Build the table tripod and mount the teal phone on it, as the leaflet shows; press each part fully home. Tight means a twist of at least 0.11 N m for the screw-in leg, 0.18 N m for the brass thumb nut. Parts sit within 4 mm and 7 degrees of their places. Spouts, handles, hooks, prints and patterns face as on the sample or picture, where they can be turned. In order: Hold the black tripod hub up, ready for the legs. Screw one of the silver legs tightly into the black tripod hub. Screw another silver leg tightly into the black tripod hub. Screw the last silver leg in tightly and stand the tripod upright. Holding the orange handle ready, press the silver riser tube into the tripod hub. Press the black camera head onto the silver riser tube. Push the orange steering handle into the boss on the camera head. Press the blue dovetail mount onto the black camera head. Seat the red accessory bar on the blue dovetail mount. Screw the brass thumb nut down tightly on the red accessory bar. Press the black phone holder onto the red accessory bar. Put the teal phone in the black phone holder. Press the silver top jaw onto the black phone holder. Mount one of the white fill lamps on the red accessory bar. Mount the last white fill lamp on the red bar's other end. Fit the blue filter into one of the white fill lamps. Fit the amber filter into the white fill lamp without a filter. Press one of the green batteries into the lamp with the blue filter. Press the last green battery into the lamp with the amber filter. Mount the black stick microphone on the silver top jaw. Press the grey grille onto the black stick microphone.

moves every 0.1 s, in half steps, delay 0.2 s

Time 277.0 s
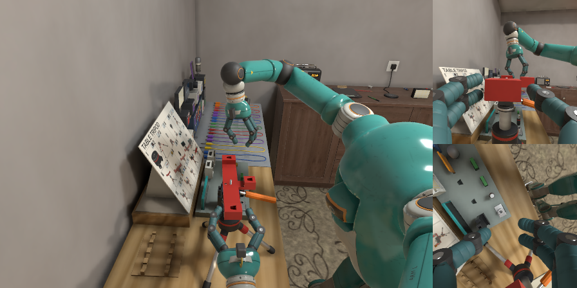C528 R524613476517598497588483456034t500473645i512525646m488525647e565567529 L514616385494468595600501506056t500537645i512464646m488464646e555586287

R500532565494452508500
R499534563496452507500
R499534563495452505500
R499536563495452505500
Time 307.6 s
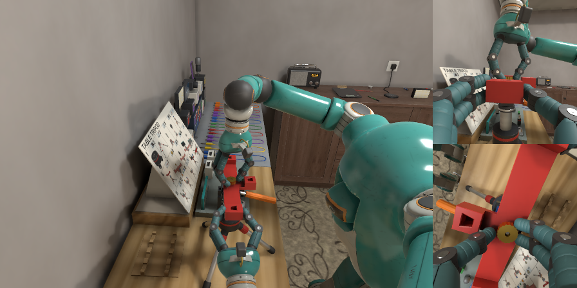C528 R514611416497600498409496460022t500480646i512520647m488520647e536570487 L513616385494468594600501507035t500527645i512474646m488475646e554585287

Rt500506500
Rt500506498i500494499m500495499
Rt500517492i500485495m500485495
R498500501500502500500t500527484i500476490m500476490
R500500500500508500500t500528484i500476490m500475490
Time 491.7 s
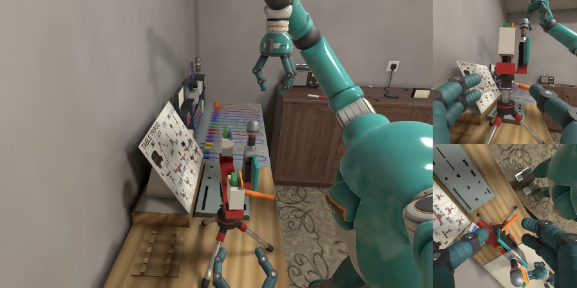C528 R543558454503600495582495443041t500470645i512529646m488529647e577532514 L516623361488468594599499512062t500540645i512462646m488461646e565586280

done
